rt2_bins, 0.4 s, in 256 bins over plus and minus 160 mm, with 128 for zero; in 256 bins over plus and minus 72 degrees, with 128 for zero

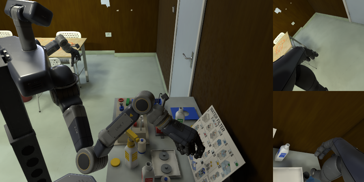R 312 -703 432, 12 -27 -96, 41 -87 29, 33, tips 15 23 124, 23 71 126, 6 71 125, -10 40 66, -21 39 59. L 412 497 313, 0 0 -100, -79 -62 0, 96, tips 15 12 123, 21 -106 124, 4 -106 125, -13 -107 122, -28 -104 102. Base. Camera -130 -977 986, 52 67 -53, 79 -61 0

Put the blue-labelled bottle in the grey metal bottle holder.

0 128 128 128 128 128 128 169 128 128 128 128 128 128 128 128 128 128 128 128 128 128 128 128 128 128 128 128 128 0 128 128 128 128 128 128 128 128 128 128 128 128 128 128 128 148 115 139
